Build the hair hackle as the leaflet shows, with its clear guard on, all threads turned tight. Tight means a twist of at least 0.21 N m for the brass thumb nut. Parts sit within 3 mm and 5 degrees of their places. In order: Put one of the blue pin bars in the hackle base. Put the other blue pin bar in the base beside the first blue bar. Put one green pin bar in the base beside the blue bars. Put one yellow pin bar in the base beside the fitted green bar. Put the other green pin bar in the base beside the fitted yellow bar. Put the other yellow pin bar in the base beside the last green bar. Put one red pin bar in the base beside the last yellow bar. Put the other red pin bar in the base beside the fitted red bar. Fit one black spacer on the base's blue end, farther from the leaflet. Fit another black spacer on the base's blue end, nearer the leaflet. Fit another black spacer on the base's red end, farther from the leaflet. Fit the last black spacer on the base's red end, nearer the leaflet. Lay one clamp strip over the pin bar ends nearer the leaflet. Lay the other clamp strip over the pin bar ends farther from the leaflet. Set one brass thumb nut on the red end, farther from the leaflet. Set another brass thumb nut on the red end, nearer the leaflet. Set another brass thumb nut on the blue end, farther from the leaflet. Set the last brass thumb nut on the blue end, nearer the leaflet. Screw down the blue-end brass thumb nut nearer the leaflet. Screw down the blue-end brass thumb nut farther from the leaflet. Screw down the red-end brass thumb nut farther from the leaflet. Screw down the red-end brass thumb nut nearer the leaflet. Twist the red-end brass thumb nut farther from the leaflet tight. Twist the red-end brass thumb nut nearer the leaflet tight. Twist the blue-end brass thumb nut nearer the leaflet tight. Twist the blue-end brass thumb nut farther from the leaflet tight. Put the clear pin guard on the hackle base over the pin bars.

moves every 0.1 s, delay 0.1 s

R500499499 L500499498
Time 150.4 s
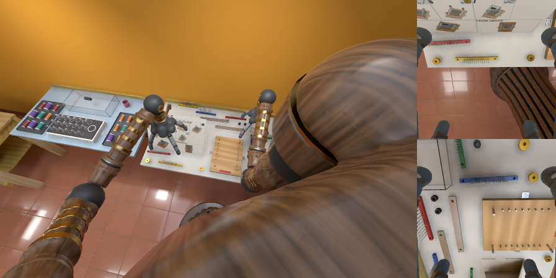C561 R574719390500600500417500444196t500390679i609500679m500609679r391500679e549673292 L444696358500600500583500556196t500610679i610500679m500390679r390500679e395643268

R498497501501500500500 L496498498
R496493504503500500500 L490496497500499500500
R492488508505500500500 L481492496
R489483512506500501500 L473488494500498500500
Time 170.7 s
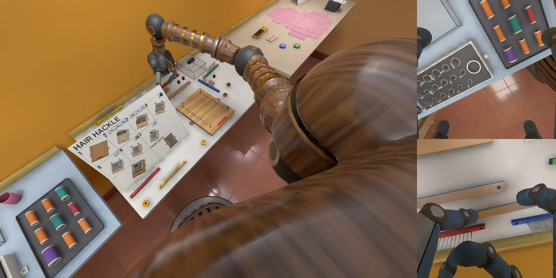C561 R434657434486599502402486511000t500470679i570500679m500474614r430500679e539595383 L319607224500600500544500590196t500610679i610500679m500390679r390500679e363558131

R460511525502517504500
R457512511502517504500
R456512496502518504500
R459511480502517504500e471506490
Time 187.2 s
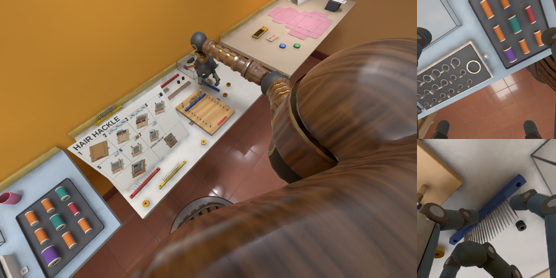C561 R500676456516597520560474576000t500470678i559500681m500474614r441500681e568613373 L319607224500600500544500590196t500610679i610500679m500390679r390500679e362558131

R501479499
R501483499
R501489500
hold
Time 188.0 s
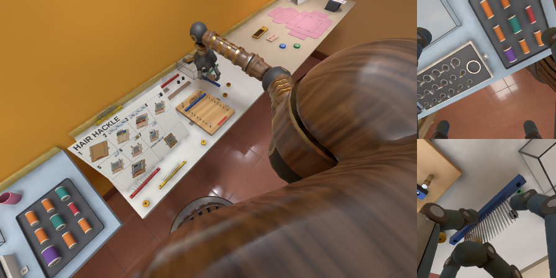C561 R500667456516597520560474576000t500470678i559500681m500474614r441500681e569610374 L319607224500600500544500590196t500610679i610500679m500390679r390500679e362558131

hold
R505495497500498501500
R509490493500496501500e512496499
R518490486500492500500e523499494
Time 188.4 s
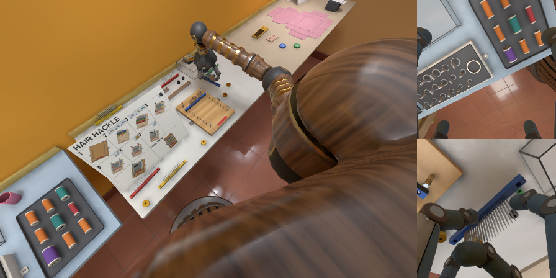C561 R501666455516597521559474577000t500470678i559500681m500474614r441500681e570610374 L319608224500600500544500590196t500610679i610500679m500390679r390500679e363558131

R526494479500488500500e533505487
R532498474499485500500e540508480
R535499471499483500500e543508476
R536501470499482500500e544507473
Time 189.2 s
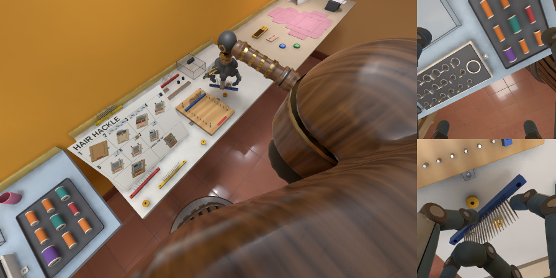C561 R525664434505596526518474595000t500470678i559500681m500474614r441500681e604614355 L318607224500600500544500590196t500610679i610500679m500390679r390500679e362558131

R508501478499482500500e519499484
R500500480499482500500e513498489
R493500482499482500500e508497494
R485500484499482500500e503496500
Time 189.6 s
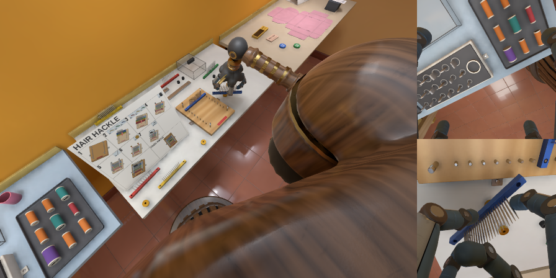C561 R528664424498597526491474596000t500470678i559500681m500474614r441500681e614614346 L318607224500600500544500590196t500610679i610500679m500390679r390500679e362558132

R478501486500482500500e496497506
R469500488500482500500e490497512
R463500490499482500500e484496518
R459500491499482500500e481496520
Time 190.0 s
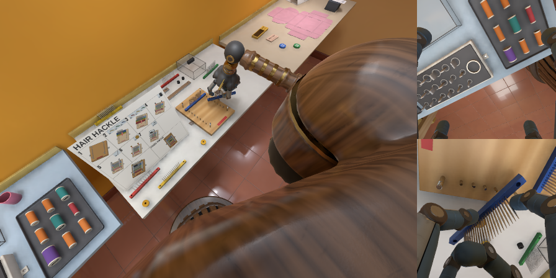C561 R518665418491597524464474590000t500470678i559500681m500474614r441500681e613613348 L318607224500600500544500590196t500610679i610500679m500390679r390500679e362558132

R457500491500482501500e478497520
R458500492500482501500e477496520
R459500492500483501500e476496520
R464501492500485501500e478497517
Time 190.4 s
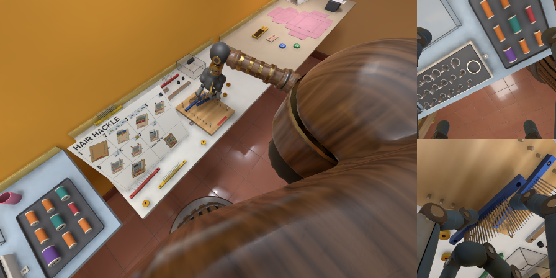C561 R499665414485597520441475577000t500470678i559500681m500474614r441500681e604611357 L318608224500600500544500590196t500610679i610500679m500390679r390500679e362558132

R471502494500487500500
R483505496500492500500
R494508498500497501500
R500506499
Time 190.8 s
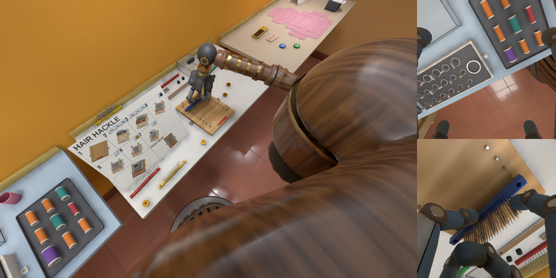C561 R486667412482597516427476564000t500470678i559500681m500474614r441500681e596610363 L319608224500600500544500590196t500610679i610500679m500390679r390500679e362558131

hold
hold
hold
hold
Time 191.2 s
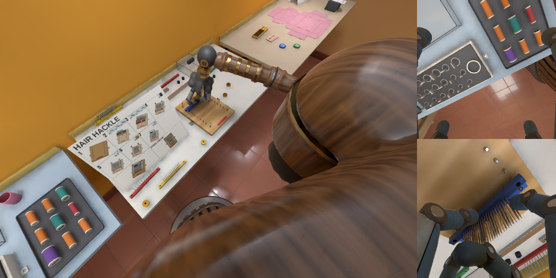C561 R485669411481597516427475564000t500470678i559500681m500474614r441500681e595611363 L318607224500600500544500590196t500610679i610500679m500390679r390500679e362558131

R501499500501500500500
R501500500
R501501500499500499500
R501504501
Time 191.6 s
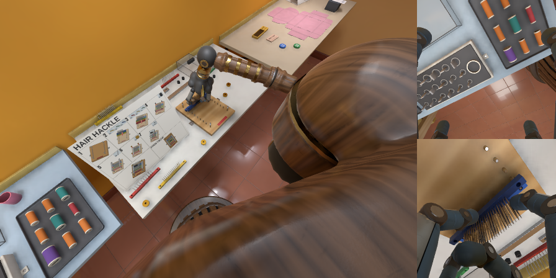C561 R485669412481597517427474563000t500470678i559500681m500474614r441500681e596611362 L319608224500600500544500590196t500610679i610500679m500390679r390500679e362558131

R500506500
R500507499
R501507499
R502506500
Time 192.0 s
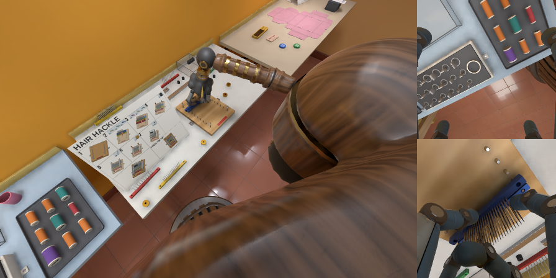C561 R485672412482597516427476564000t500470678i559500681m500474614r441500681e594612363 L319608224500600500544500590196t500610679i610500679m500390679r390500679e362558131

hold
hold
hold
Ri514500500r486500500
Ri515500501r485500501
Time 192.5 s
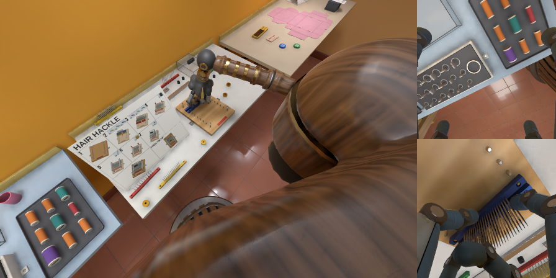C561 R485673412482597516427476564000t500470678i559500681m500474614r441500681e595613362 L319608224500600500544500590196t500610679i610500679m500390679r390500679e362558131

Ri516500501r484500501
R501500499i508500499r492500499
Ri499500498r500500498
Ri498500498
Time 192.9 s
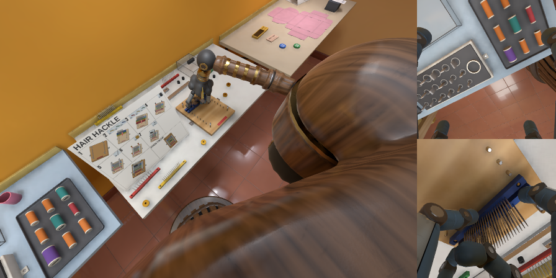C561 R485673412482597516427476564000t500470678i574500681m500474614r426500681e595613362 L318608224500600500544500590196t500610679i610500679m500390679r390500679e362558131

Ri496500498r504500498
hold
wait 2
R501492500
R501484501
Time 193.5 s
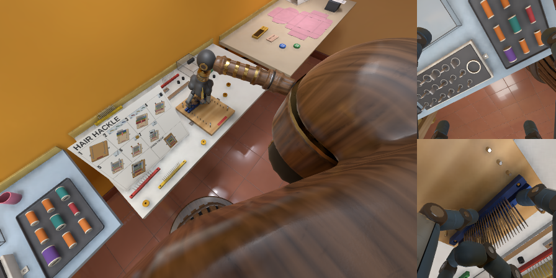C561 R485673412482597516427476564000t500470679i569500679m500474614r431500679e595613362 L318608224500600500544500590196t500610679i610500679m500390679r390500679e362558131

R502474503e499484509
R504467509e500479511
R507468523501499501500
R510474536502499502500
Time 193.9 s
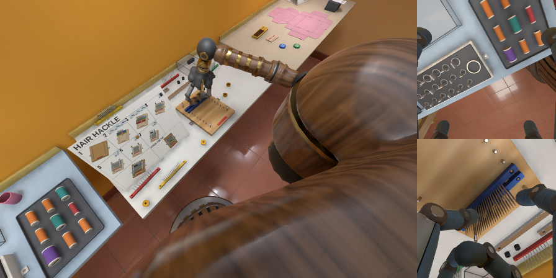C561 R486661415482597516427476563000t500470679i570500679m500474614r431500679e595607365 L319608224500600500544500590196t500610679i610500679m500390679r390500679e362558132

R513485545502499502500
R515495549502498503500
R515499550502498503500e495493506
R514500550503499503500e493491508
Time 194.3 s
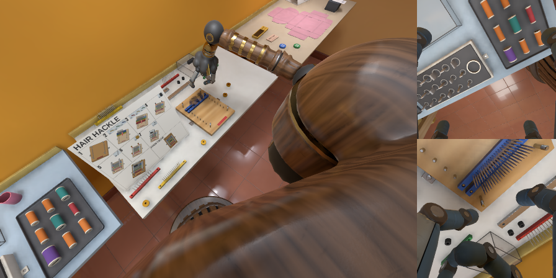C561 R491656436478596518426472561000t500470679i570500679m500474614r431500679e595602368 L318608224500600500544500590196t500610679i610500679m500390679r390500679e362558131

R514500550503499503500
R515500550503499503500
R514500550503498503500
R514500550503498503500
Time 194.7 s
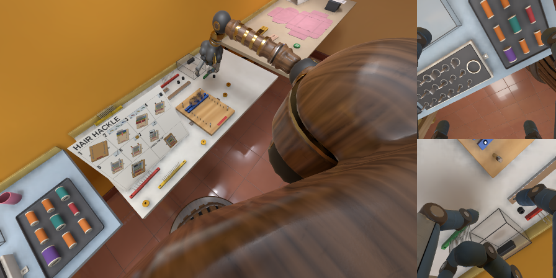C561 R497655458473594520426467558000t500470679i570500679m500474614r431500679e591599371 L319607224500600500544500590196t500610679i610500679m500390679r390500679e362558131

R514500550503499503500e480490512
R514502550504499502500e476490513
R514509548504499502500e471494513
R512518542503500502500e467498512
